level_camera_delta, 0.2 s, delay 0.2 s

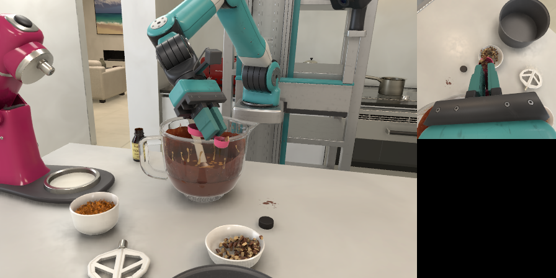R 13 185 598, 43 69 -58, -74 -10 -67, 9. Camera 418, 0 32 95, 100 -1 0

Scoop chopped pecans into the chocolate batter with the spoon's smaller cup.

R489454582480525490491
